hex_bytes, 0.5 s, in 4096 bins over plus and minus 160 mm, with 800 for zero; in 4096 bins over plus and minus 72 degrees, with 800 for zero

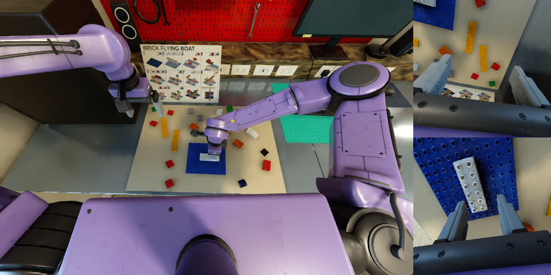R 35 606 234, 0 100 0, 12 0 99, 47. L -208 384 293, 0 100 0, -100 0 -2, 94. Base. Head -1 63. Camera 684, 0 89 45, 100 0 0

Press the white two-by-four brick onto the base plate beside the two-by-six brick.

373C0D8747FD7FBA317EA800800800800800800000800800800800800
